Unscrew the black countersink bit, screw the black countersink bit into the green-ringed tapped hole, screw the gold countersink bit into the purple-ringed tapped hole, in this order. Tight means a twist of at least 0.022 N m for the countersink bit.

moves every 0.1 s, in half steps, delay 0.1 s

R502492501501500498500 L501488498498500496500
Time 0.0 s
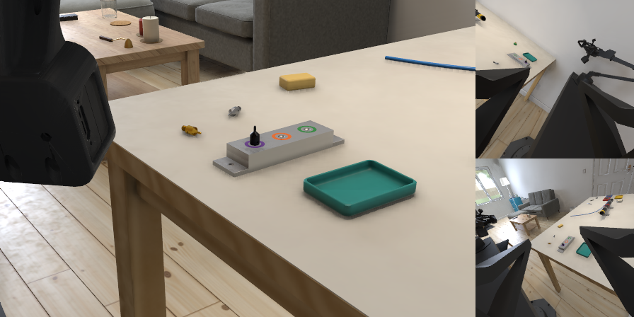C524 R491498339526514596596498474066 L424507439571509430433478430066

hold
R502490504495494496500
R504486511486486491500 L501490498
R508480522476474485500
R513478531467460478500
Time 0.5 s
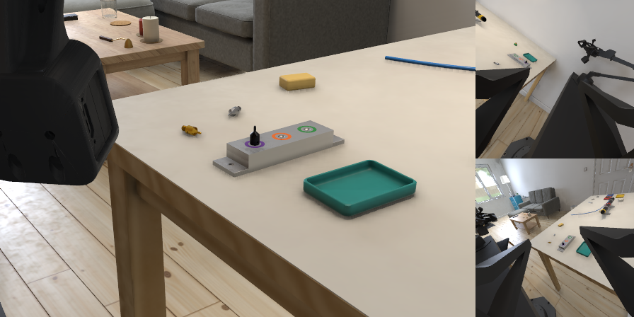C524 R491498340523517596597495477066 L425507439571508430433478429066

R520482542457448470500 L501492498498500499500
R528488551448436462500
R539502563443424456500
R550518578440414447500
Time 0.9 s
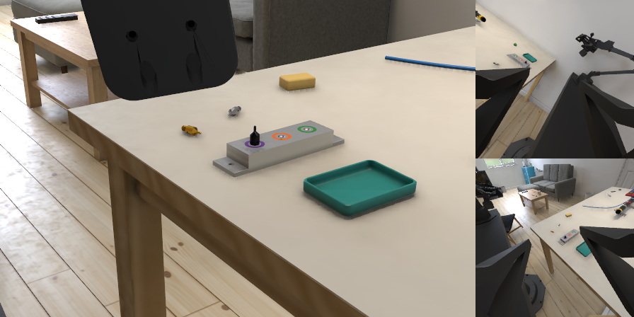C524 R494497347500539592597478509066 L425507439571508430433478429066

R561538592439404442500 L501490498
R567558610440398437500
R566580627441394436500
R559598642446392434500
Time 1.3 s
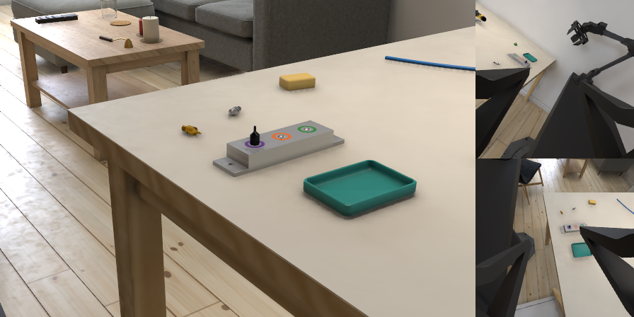C524 R503505361474571566568465564066 L425507439571508430433478429066

R547612653451394434500
R533618657457396436500
R519618653462404440500
R505610642468412445500
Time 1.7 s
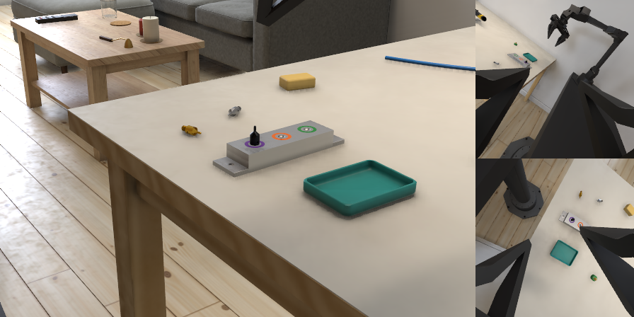C524 R510525385475593527507474596066 L425507439571508430433478429066

R493598624474424453500
R487580603481438461500
R488558581487454469500
R492532556494470476500
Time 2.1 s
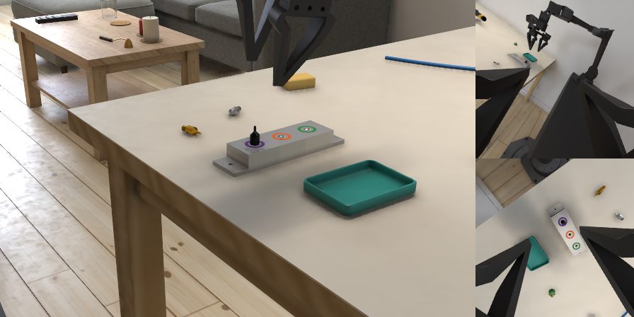C524 R508543403493600504462494592066 L425507439571508430433478429066

hold
hold
hold
hold
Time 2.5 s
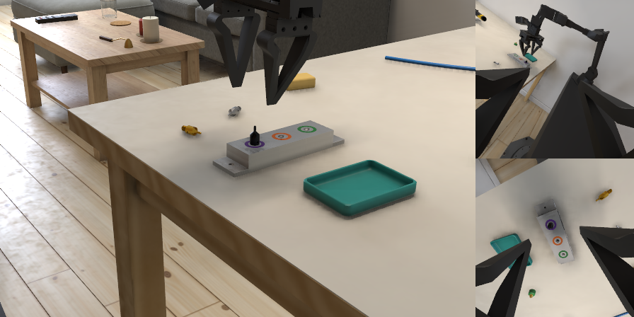C524 R507547408499600500453499589066 L425507439571508430433478429066

R507496501509502495460
R509512495514502493460
R509538489511502493473
R509540492508502494500
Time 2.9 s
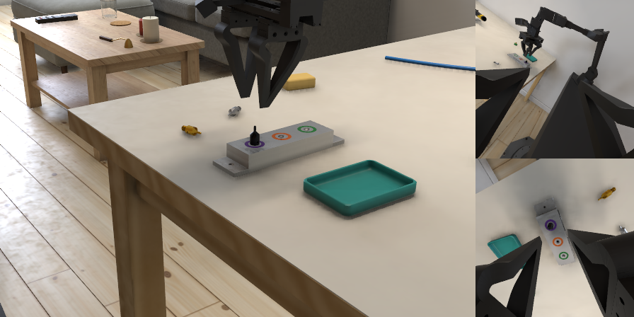C524 R507552407500600501454499589024 L425507439571508430433478429066

R508528496
R507512501
hold
hold
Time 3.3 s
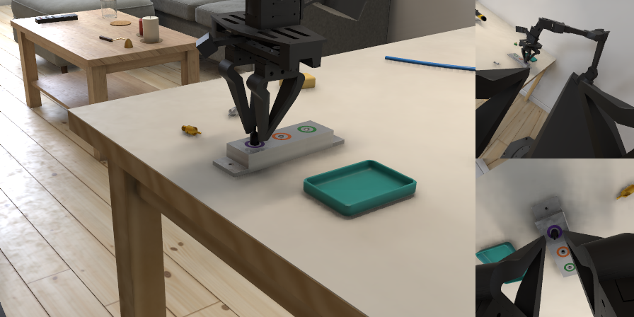C524 R508558406502600503454498589024 L425507439571508430433478429066

hold
R504494501503500500476
hold
hold
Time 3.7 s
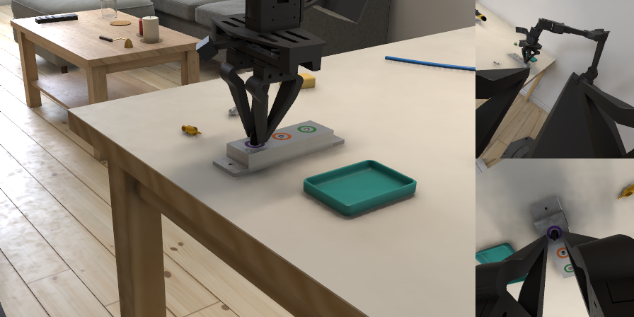C524 R508559406502600504454498589009 L425507439571508430433478429066

hold
R504490501501494498500
R505482507501454496500
R503474513502406494500
R501472514501368493500
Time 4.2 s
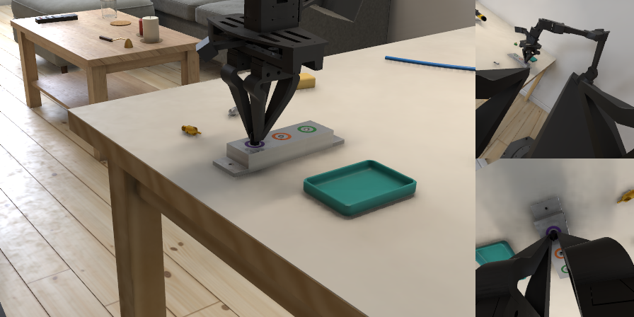C524 R507559407502600504436498577009 L425507439571508430433478429066

R501472514502356491500
R500472513502356491500
R501472511502356491500
R500472510502356491500
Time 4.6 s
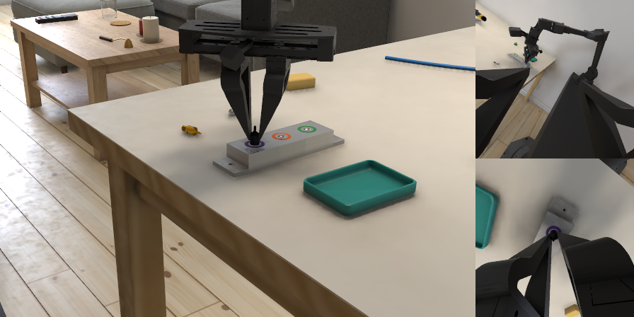C524 R506558407502600503400502502009 L425507439571508430433478429066

R500472510502354491500
R499472507503354490500
R499472507503354490500
R501472506505354491500
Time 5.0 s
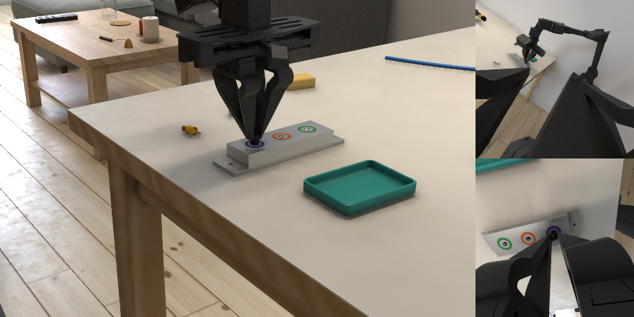C524 R505559407501600502433503426009 L425507439571508430433478429066

R503472505505354491500
R505472504505354491500
R505472504505356491500
R506472505506356489500
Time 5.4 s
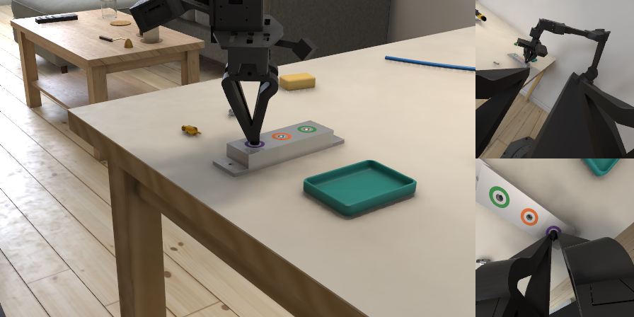C524 R505558406501600502513502401009 L425507439571508430433478429066

R508474506506358489500
R508474506506372492500
R508474509506396492500
R508474509507434495500
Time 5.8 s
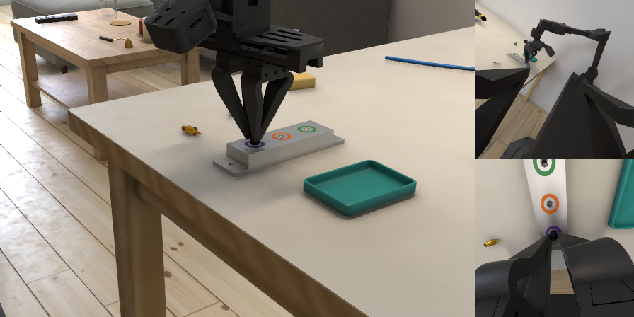C524 R506558405502600502578500437009 L425507439571508430433478429066

hold
hold
R505474512508498496500
hold
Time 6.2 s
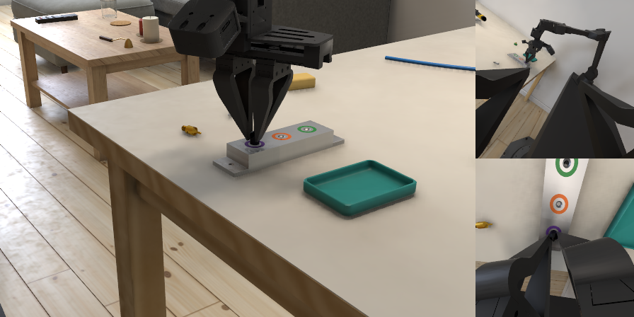C524 R506558405502600502586500449009 L425507439571508430433478429066

hold
R505474512508498496513
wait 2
R504474508507500498500
R504474508507508498500
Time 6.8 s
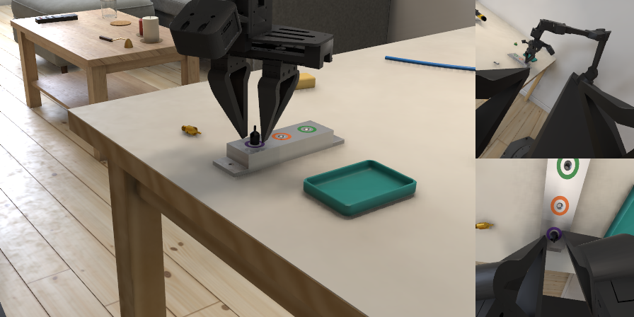C524 R506558405502600503586500449022 L425507439571508430433478429066

R505476509507550501500
R505478509506598502500
R505480509507634504500
R505484509507646504500
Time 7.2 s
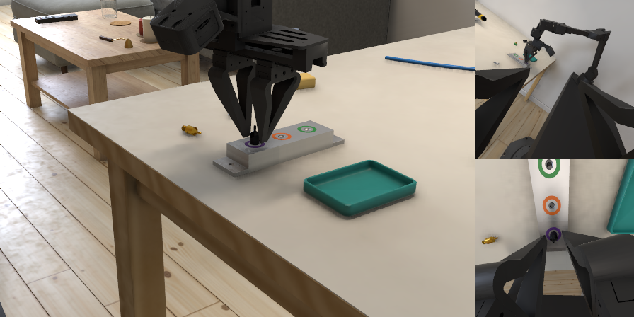C524 R506558405502600503556501417022 L425507439571508430433478429066

R505486509507648504500
R505486509507648504500
R507486511507648504500
R507486511507648504500
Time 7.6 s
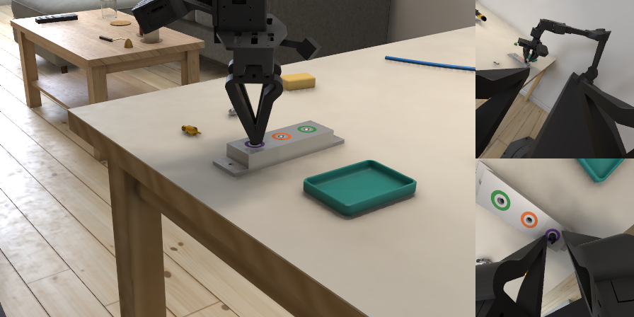C524 R506558405502600503472503404022 L425507439571508430433478429066

R507486511507648504500
R505484509507648504500
R505484509507648504500
R505484509509648505500
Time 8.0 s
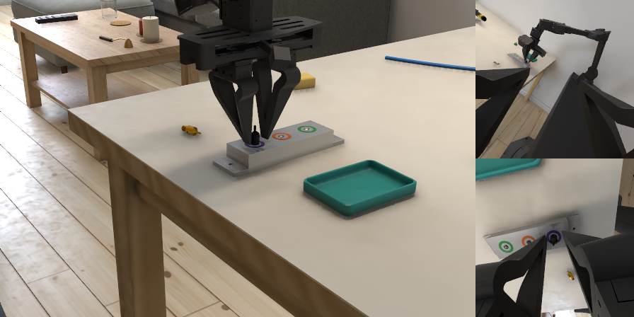C524 R506558405502600503408503460022 L425507439571508430433478429066

R505484509509648505500
R505484509509648505500
R505486509509648505500
R507486511509648505500
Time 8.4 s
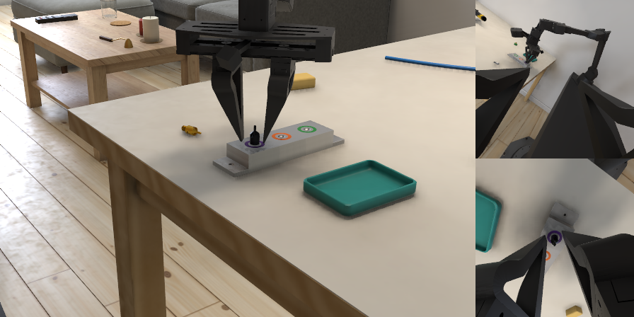C524 R506558405502600503411501545022 L425507439571508430433478429066

R507486511509648505500
R507486511509648505500
R507486511509648505500
R507486511509648505500
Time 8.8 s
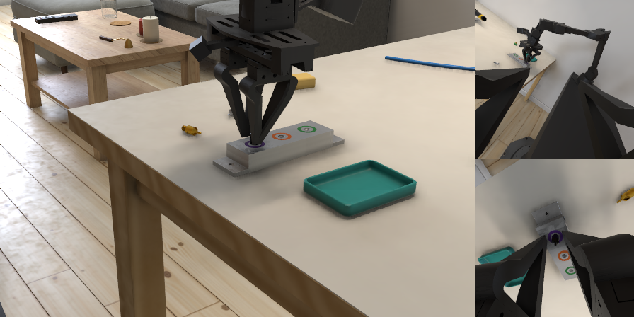C524 R506558406502600503477497597022 L425507439571508430433478429066

R507486511509648505500
R507486511509650505500
R507484511509650505500
R507484511509648505500
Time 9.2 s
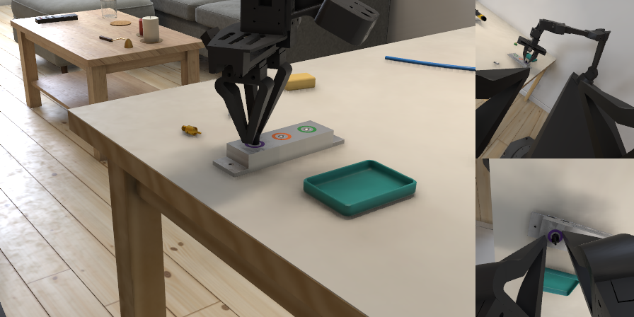C524 R506559406502600503560496580022 L425507439571508430433478429066

R505482509509648505500
R505482509509644505500
R505482509509630505500
R505480509507606504500
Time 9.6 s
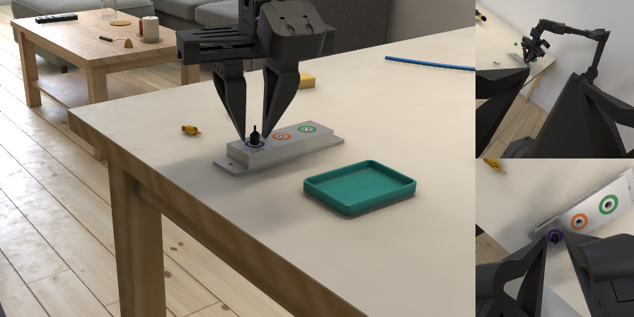C524 R506559406502600503600498509022 L425507439571508430433478429066

R505480509507568501500
hold
hold
hold
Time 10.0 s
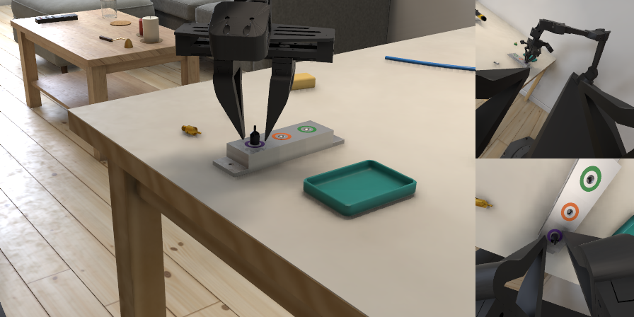C524 R506559406502600503598499479022 L425507439571508430433478429066

R505480509506500499478
hold
hold
hold
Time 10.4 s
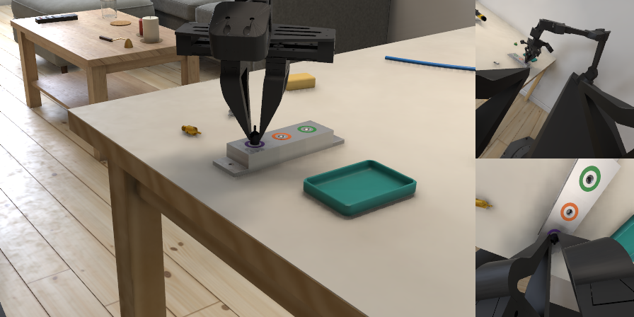C524 R506559406502600503598499479009 L425507439571508430433478429066

R505480509505476497500
R505476512502432494500
R505474512502392491500
R505474512502370491500
R507476514502364491500
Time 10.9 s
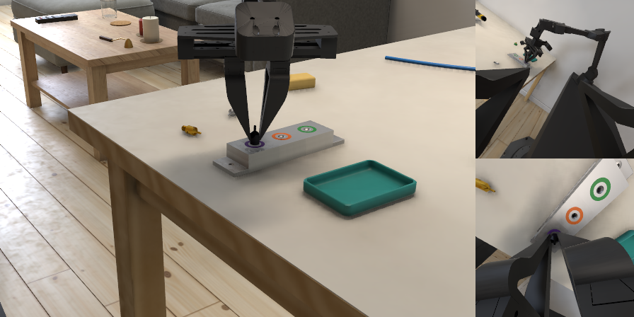C524 R506559406502600503598498519009 L425507439571508430433478429066

R507474514502362491500
R505474512502362491500
R505474512502362491500
R505474512502362491500
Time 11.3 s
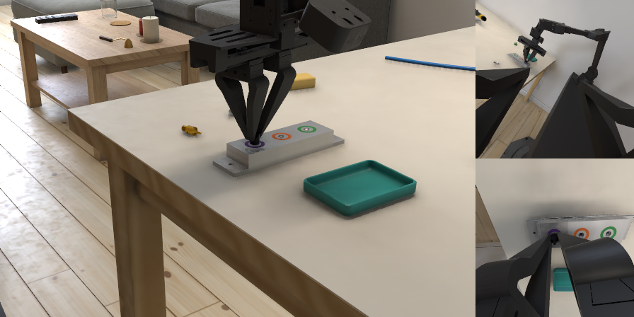C524 R507558406502600503553497585009 L425507439571508430433478429066

R507474514502362491500
R505474512502362491500
R505474512502362491500
R505474512502362491500
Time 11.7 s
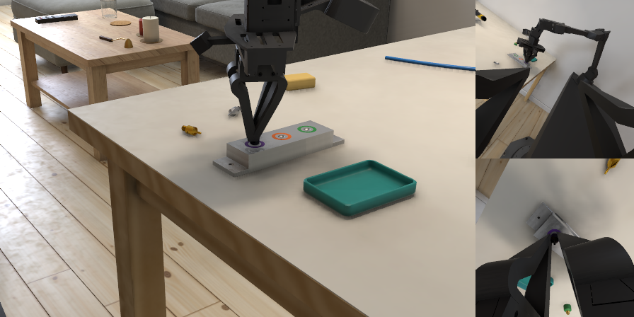C524 R507558406502600503475498597009 L425507439571508430433478429066

R505474512502362491500
R504474514502362491500
R505474512502362491500
R505474512502362491500
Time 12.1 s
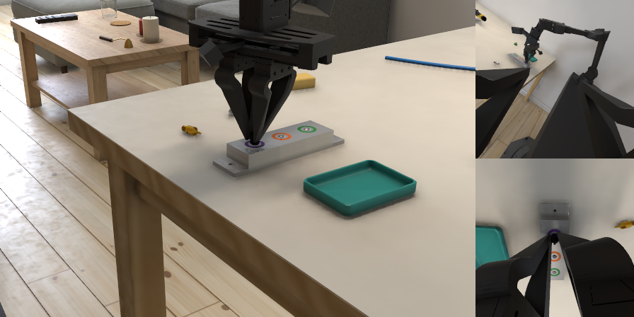C524 R506558406502600503412500548009 L425507439571508430433478429066

R505474512502362491500
R505474512502362491500
R505474512502362491500
R505474512502362491500
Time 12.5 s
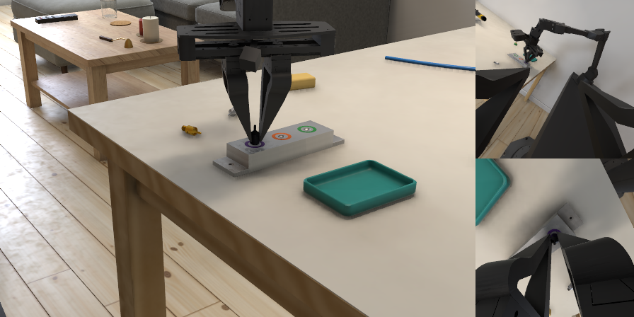C524 R506558406502600503405503469009 L425507439571509430433478429066

R504474511502362491500
R504474511502362491500
R505474509502362491500
R505474509502362491500
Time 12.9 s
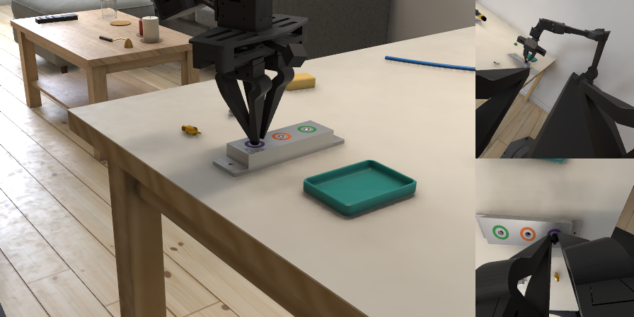C524 R506558406502600503457503410009 L425507439571509430433478429066

R505474509504362493500
R505474509504362493500
R505474509504362493500
R505474509504372493500
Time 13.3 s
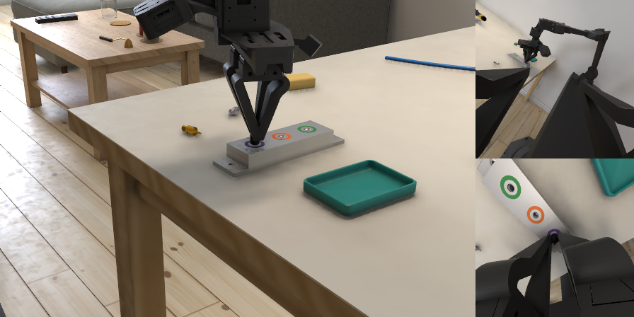C524 R506558406502600502537502407009 L425507439571509430433478429066

R505474509504388493500
R505474509505418494500
R505474509507452495500
hold
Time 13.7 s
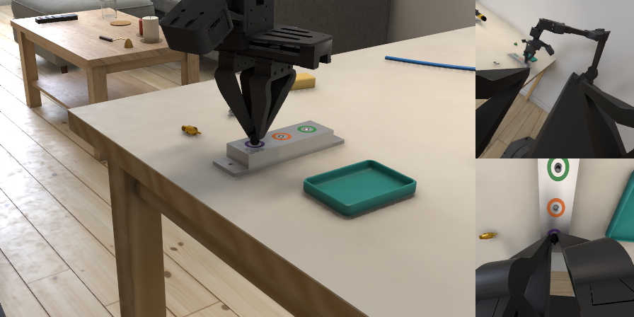C524 R506558406502600502584500446009 L425507439571509430433478429066

hold
R504474511508500496513
hold
hold
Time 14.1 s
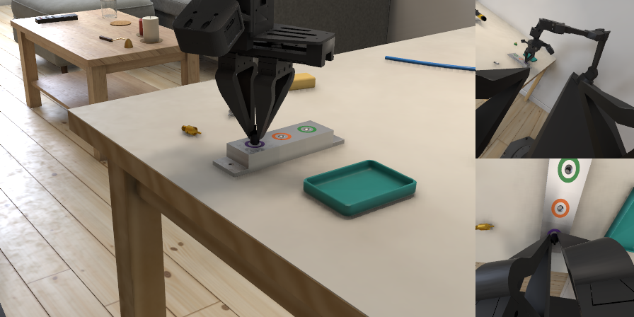C524 R506558406502600503586500450022 L425507439571509430433478429066

hold
R502474507507508498500
R503474505507550501500
R503472505507598504500
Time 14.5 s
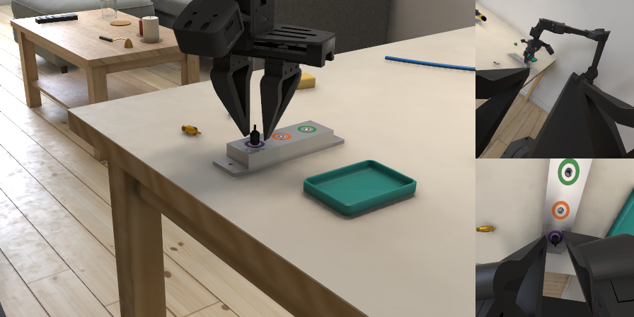C524 R507558406502600503583500444022 L425507439571509430433478429066

R503470505509634505500
R503466505509646505500
R505466507510648503500
R505466507510648503500
